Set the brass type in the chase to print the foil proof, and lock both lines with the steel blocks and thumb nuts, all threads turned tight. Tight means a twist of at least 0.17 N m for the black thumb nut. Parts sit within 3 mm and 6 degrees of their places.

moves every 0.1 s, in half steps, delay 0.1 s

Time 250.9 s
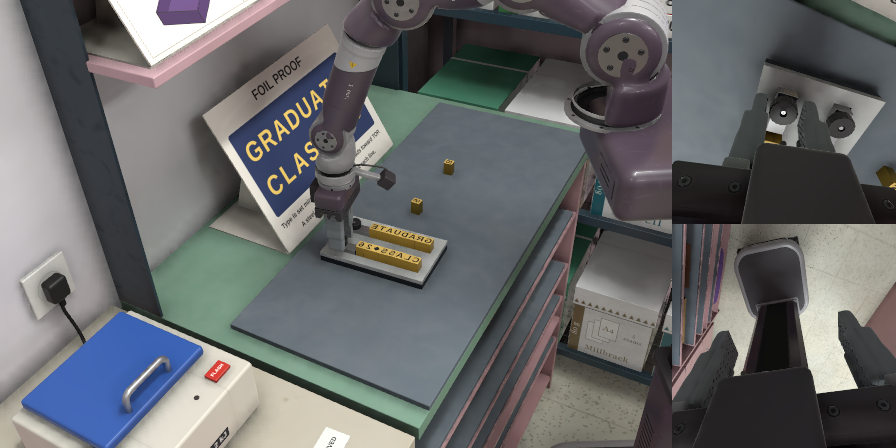C538 R662662526501600499600499497094e674541501 L489722516500600500525500597031e520602506

L502496499502384499500
L502498499500384500500
L502498499500384500500
L502498499501382502500
L502498499501384502500
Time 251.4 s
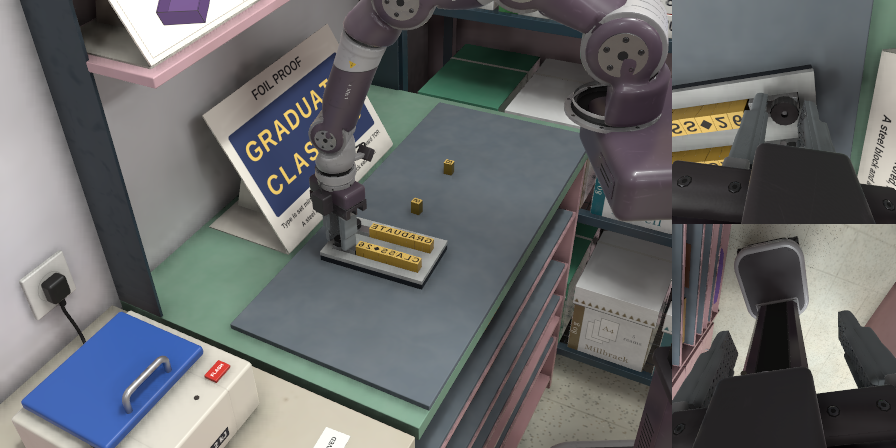C538 R662662526500600499600499497094e674541501 L489721516500600499425501566031e520602506

L502498499502384499500
L502498499502388499500
L502498499500414500500
L502498499500442500490
L502498499500472500500
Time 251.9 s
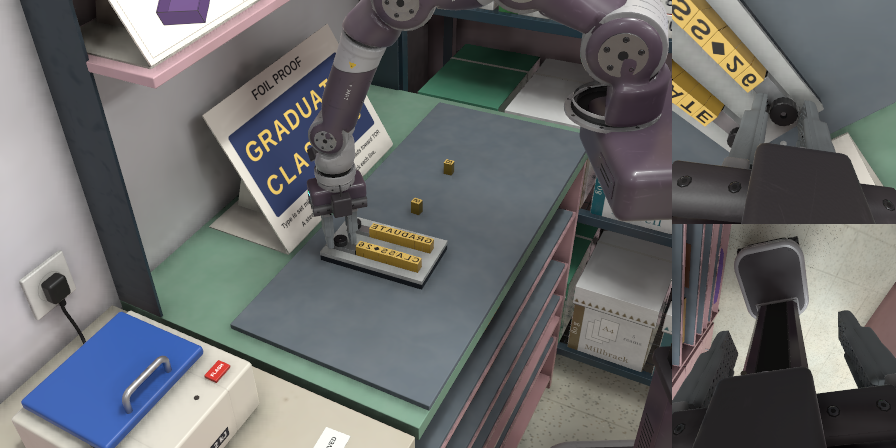C538 R662662526500600499600499497094e674541501 L489721516501600500404500472030e520602506

hold
hold
L504498498500518500495
L504498498500542500500
L504498498500574500500
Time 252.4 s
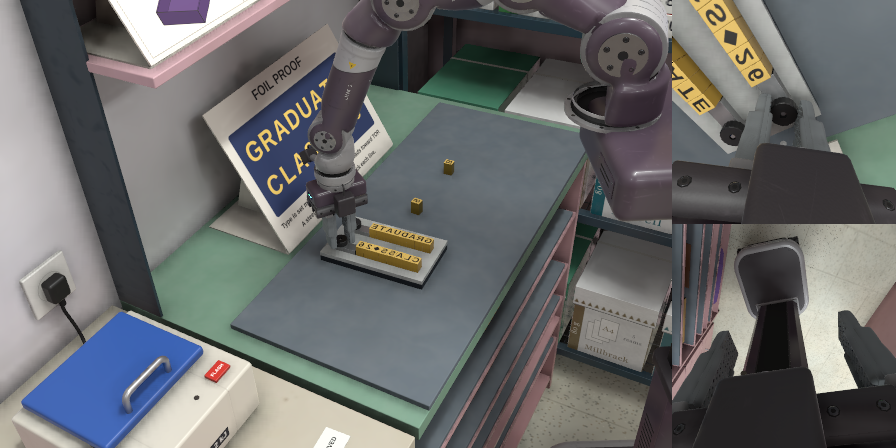C538 R662662526500600499600499497094e674541501 L489721516501600500406501465024e520602506

L504498498498602501500
L504498498498614501500
L504498498500618500500
L504498498500616500500
L504498498500618500500
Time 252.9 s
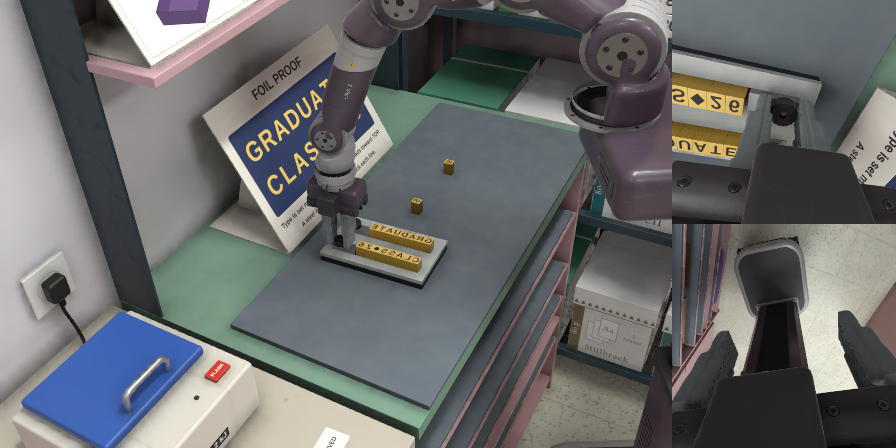C538 R662662526501600499600499497094e674541501 L489722516500600500415500553024e520602506

L504498498500618500500
L504498498500616500500
L504498498498616501500
L504498498498618501500
L504498498497618499500
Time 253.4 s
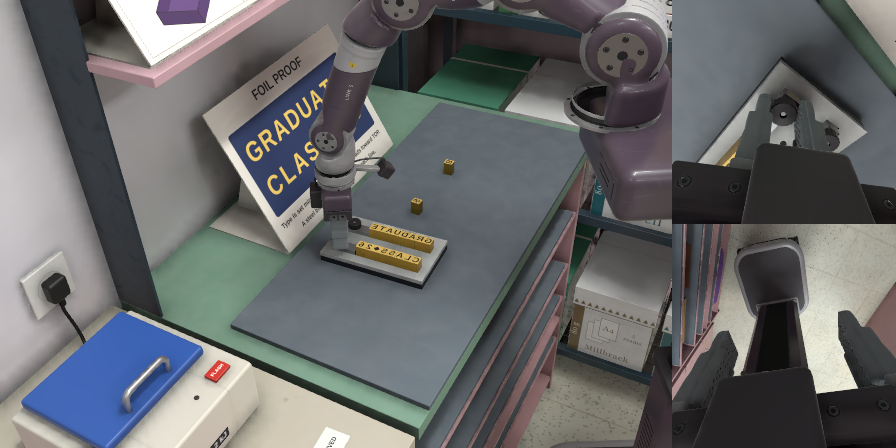C538 R662662526501600499600499497094e674541501 L489722516499600501521500598024e520602506

L505498497497616499500
L504498498498618501500
L504498498498616501500
L504498498498616501500
L504498498498616501500
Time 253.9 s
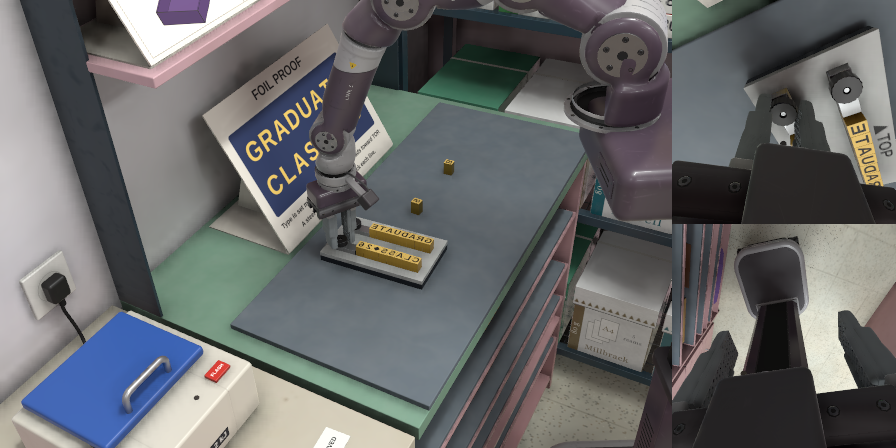C538 R662662526501600499600499497094e674541501 L489722516500600501597500525024e520602506

L504498498500618500500
L504498498500618500500
L503498496498618501500
L503498496498616501500
L504498498498618501500
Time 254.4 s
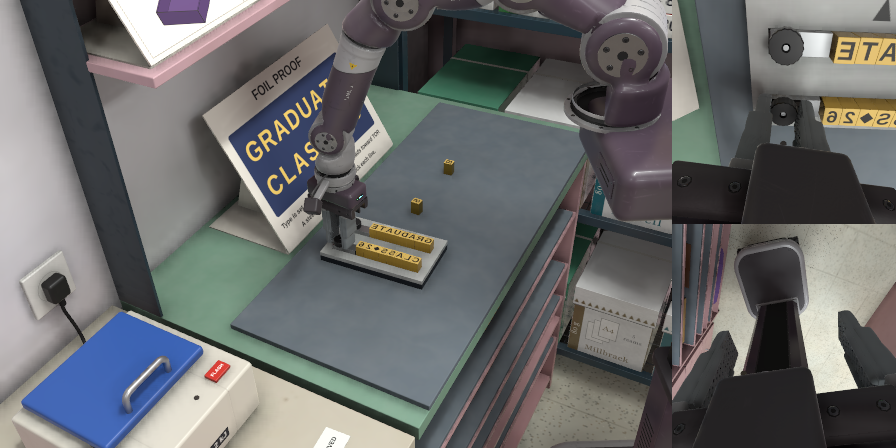C538 R662662526501600499600499497094e674541501 L489722516500600501565500424024e520602506

L504498498498612501500
L504498498500588500500
L504498498500558500510
L504498498500528500506
hold
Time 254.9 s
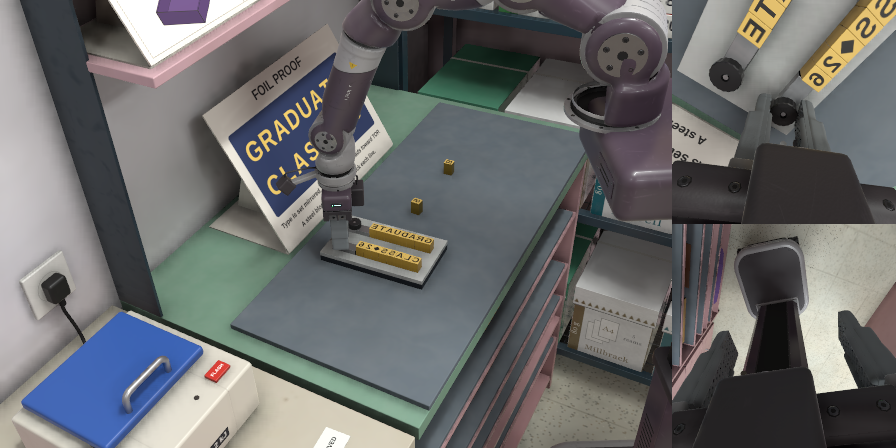C538 R662662526500600499600499497094e674541501 L489722516500600500492500400034e520602506

L499498498500500500500
L500498500500496500500
L500498500500480500500
L502496499500460500500
L502496499500426500500
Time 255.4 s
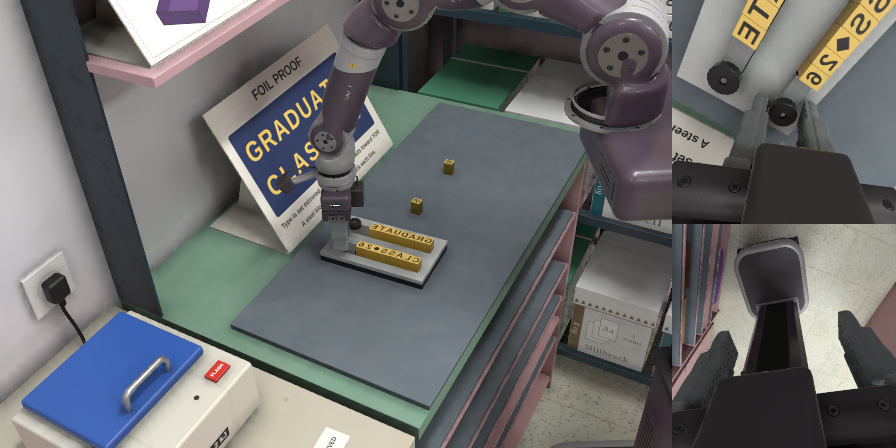C538 R662662526501600499600499497094e674541501 L489722516500600500501500400030e520602506

L502498499500398500500
L502498499500386500500
L502498499500384500500
L502498499500384500500
L502498499500384500500
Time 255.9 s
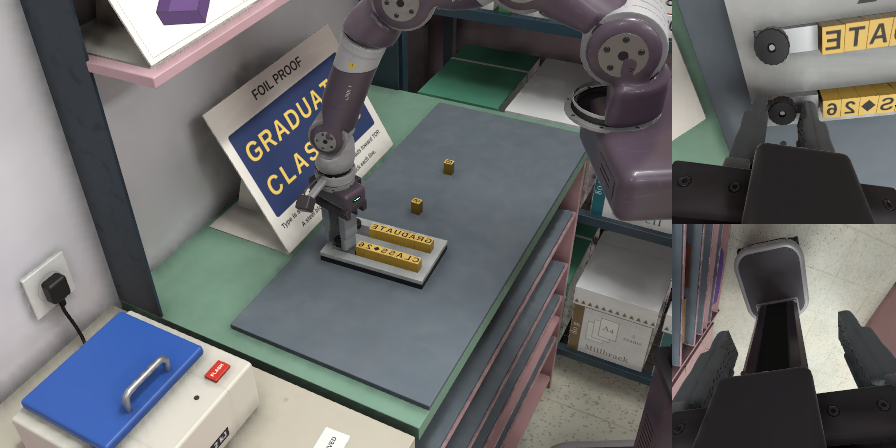C538 R662662526500600499600499497094e674541501 L489722516500600500577500437030e520602506

L502498499500384500500
L502498499501384502500
L502498499501382502500
L503498501502382499500
L503498501502382499500
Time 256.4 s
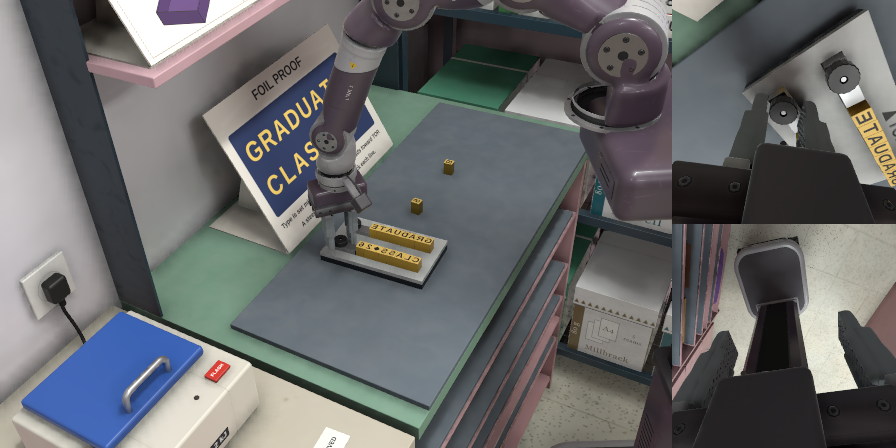C538 R662662526500600499600499497094e674541501 L489722516499600500586500551030e520602506

L502498499500384500500
L502498499500384500500
L502498499502382499500
L502498499502382499500
L502498499500384500500
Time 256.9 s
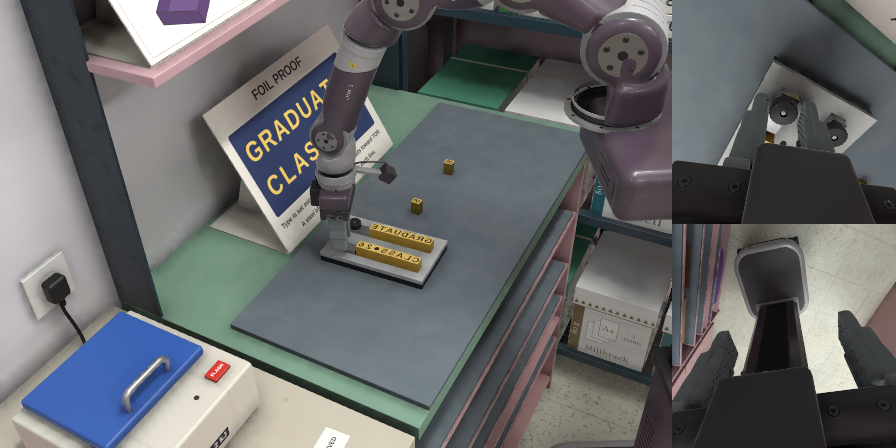C538 R662662526500600499600499497094e674541501 L489722516500600500493500600030e520602506

L502498499500382500500
L502498499500382500500
L502498499501382502500
L502498499501384502500
L502496499502384499500
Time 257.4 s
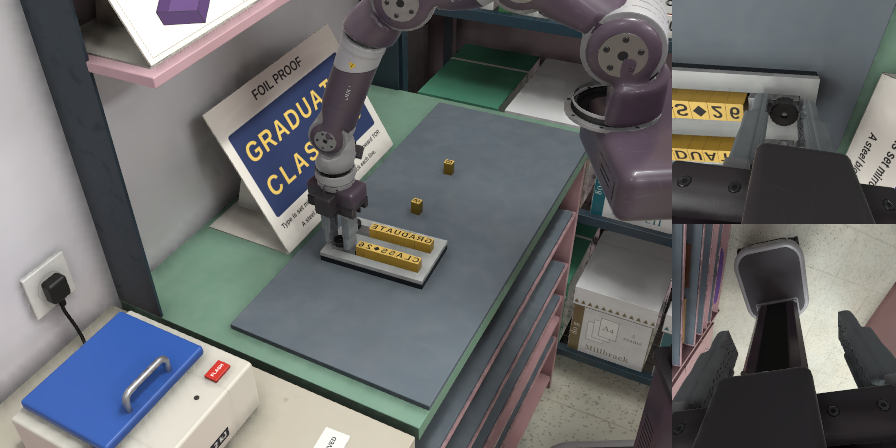C538 R662662526500600499600499497094e674541501 L489722516500600499408500538030e520602506

L502498499502388499500
L502498499500414500500
L502498499500444500491
L502498499500472500500
hold
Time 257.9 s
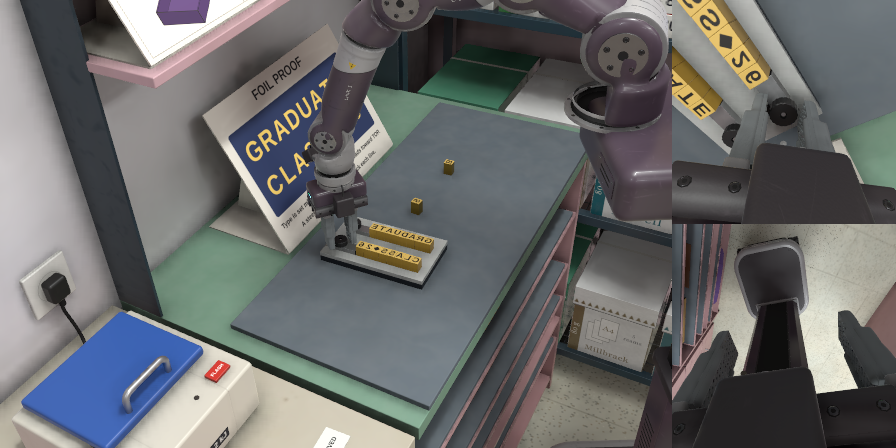C538 R662662526500600499600499497094e674541501 L489722516501600500408501461024e520602506

hold
hold
L504498498500500500495
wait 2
L504498498500528500490
L502496499498558501500
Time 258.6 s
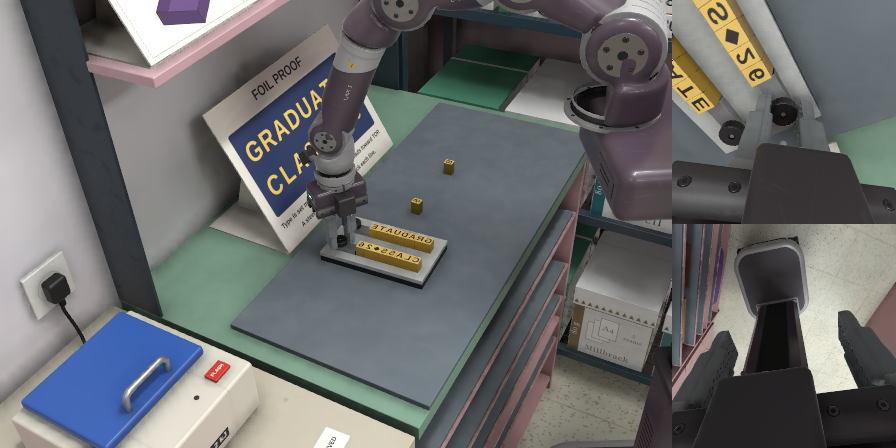C538 R662662526501600499600499497094e674541501 L489722516501600500405501467024e520602506

L502496499498586501500
L504496498500606500500
L504496498500612500500
L504496498500614500500
L504496498500614500500
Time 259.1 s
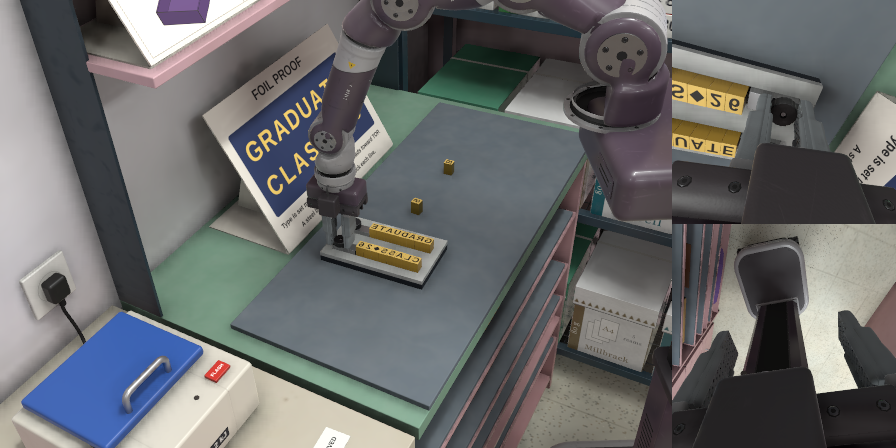C538 R662662526501600499600499497094e674541501 L489722516500600499418500558024e520602506

L504496498500616500500
L504496498500616500500
L504496498500614500500
L504496498500614500500
L504496498500614500500
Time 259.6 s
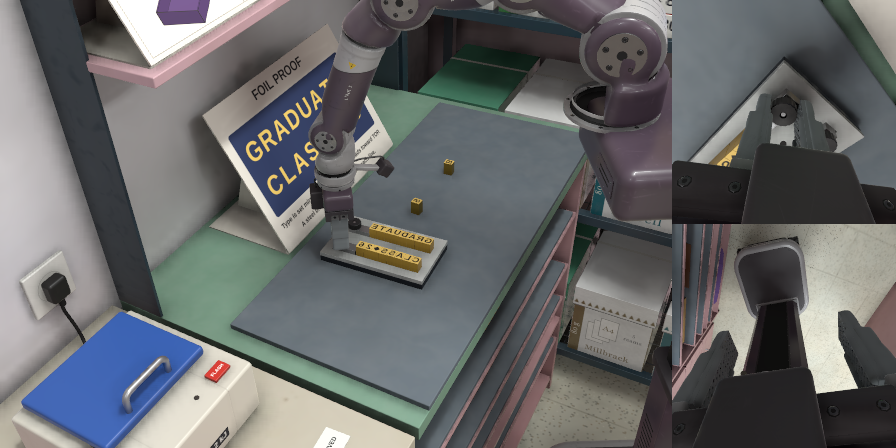C538 R662662526501600499600499497094e674541501 L489722516500600500502500600024e520602506

L504496498498614501500
L504496498498614501500
L504496498498614501500
L504496498498614501500
L504496498498614501500
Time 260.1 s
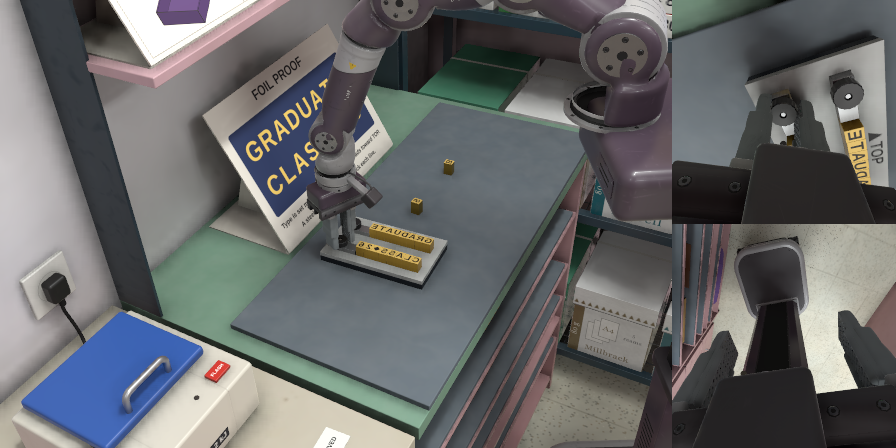C538 R662662526501600499600499497094e674541501 L489722516500600501594500534024e520602506

L503496496498612501500
L503496496498606501500
L503498496498596501500
L503496496500586500500
L503496496500576500500
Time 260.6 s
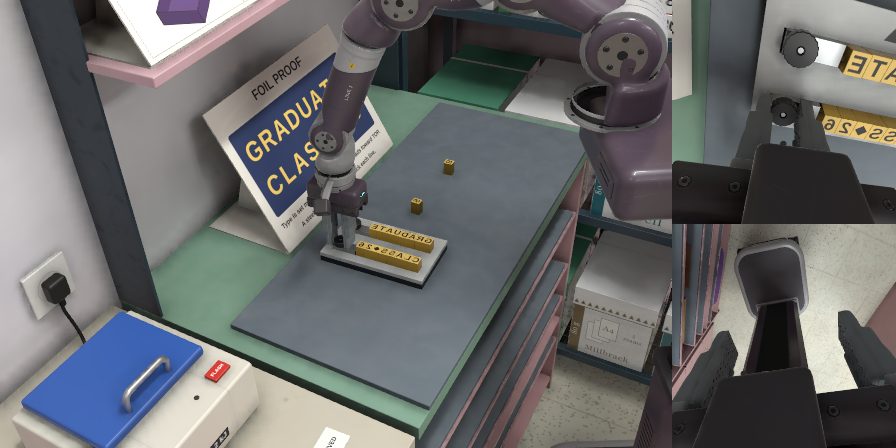C538 R662662526500600499600499497094e674541501 L489722516500600500583500444024e520602506

L503496496500566500500
L503496496498560501500
L503496496498552501500
L504496498500544500500
L504496498500536500500
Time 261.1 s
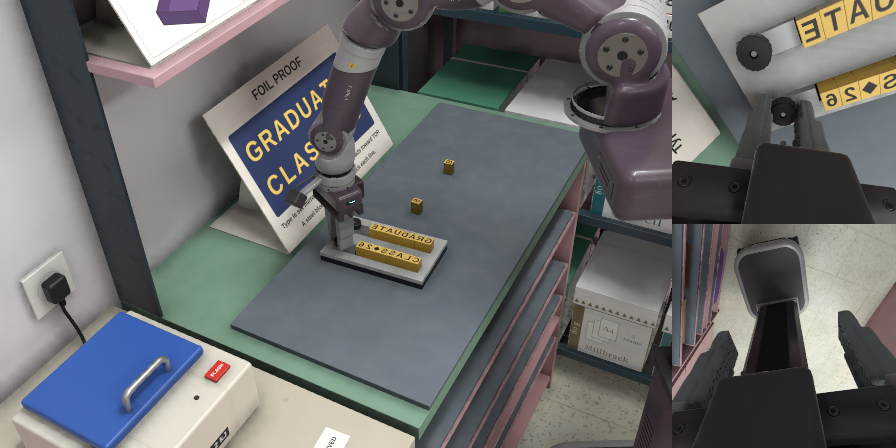C538 R662662526501600499600499497094e674541501 L489722516500600500543500410024e520602506

L503496496500530500500
L501498497500518500500
hold
L504498498
hold
L504498498500504500500
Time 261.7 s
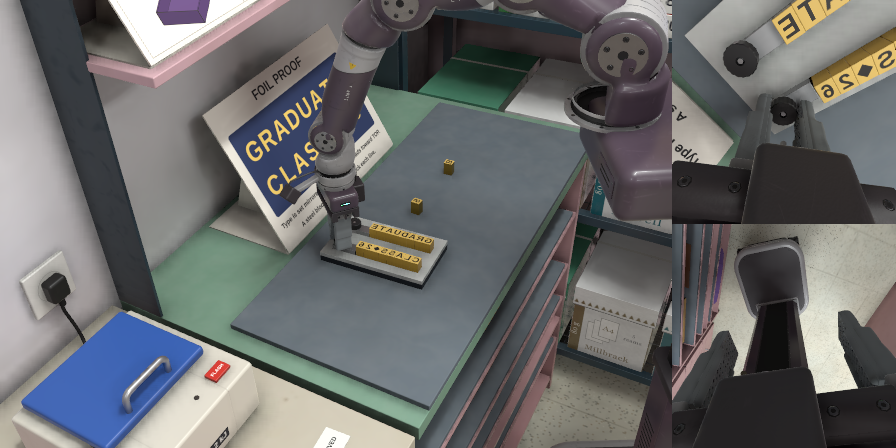C538 R662662526500600499600499497094e674541501 L489722516500600500531500405024e520602506

L504498498500518500500
L504498498500530500500
L503498496500524500500
hold
hold
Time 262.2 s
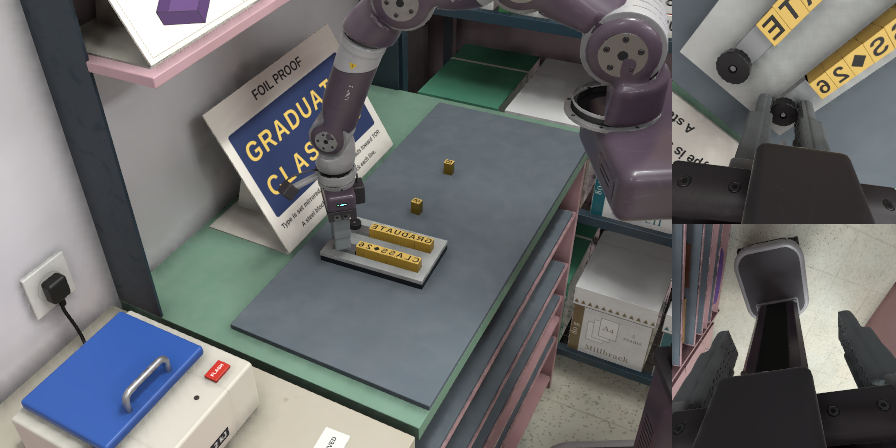C538 R662662526500600499600499497094e674541501 L489722516500600500516500401024e520602506

L502498499500518500500
L502498499500532500500
L501498497500524500500
hold
hold
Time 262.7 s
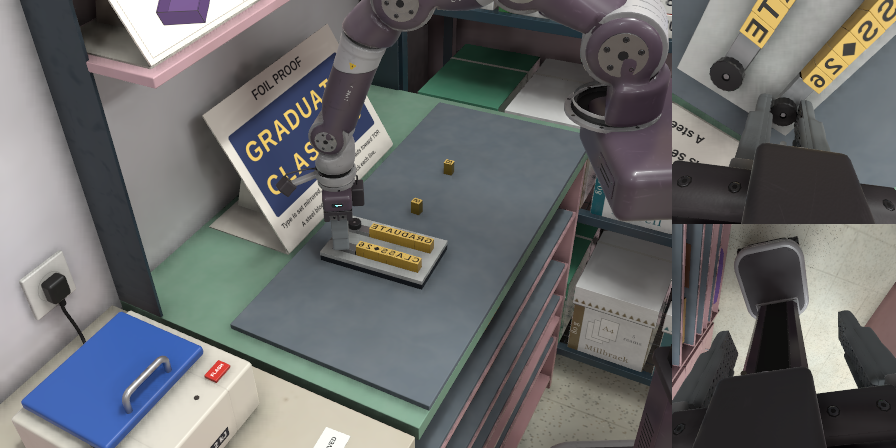C538 R662662526500600499600500497094e674541501 L489722516501600500500500400024e520602506

L502496499498502501510
L502496499498502501508
L502498499500500500500
L502498499
hold
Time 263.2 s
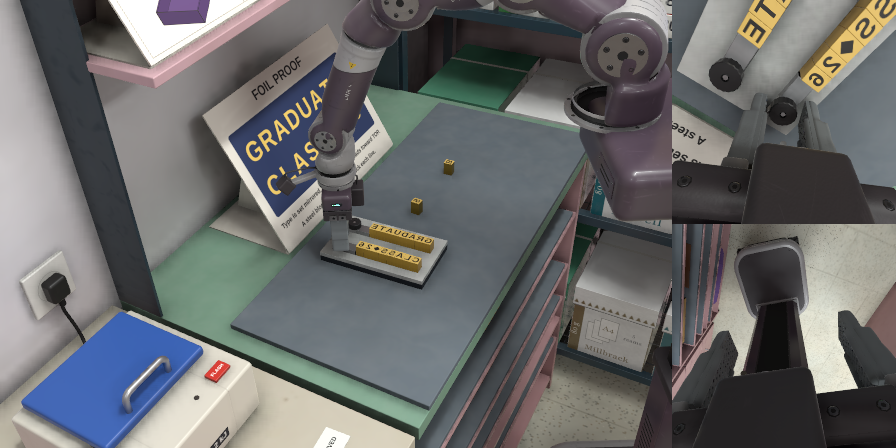C538 R662662526500600499600499497094e674541501 L489722516501600500499500400032e520602506

hold
hold
L502490499
L504478498
L505460497500496500500
L514442496500490500540
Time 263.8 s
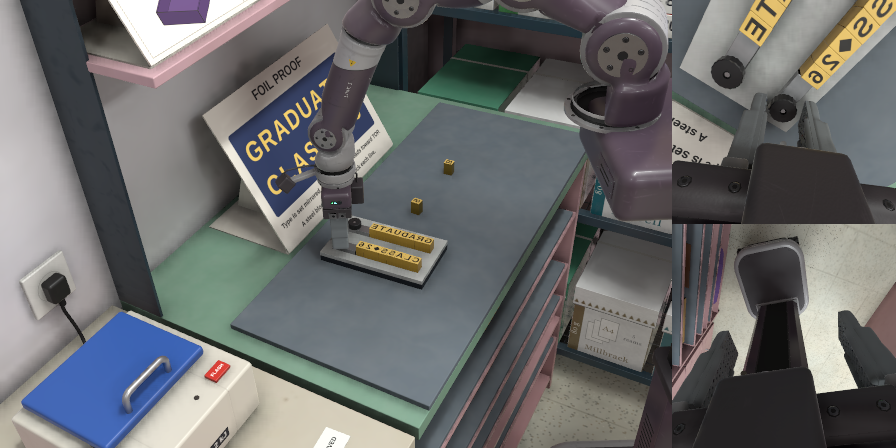C538 R662662526501600499600499497094e674541501 L489719516500600500500500400032e521598506

L536434487500470500540
L561434480500448500540
L577432477500432500524
L585434473501426497500
L587436472501426497500
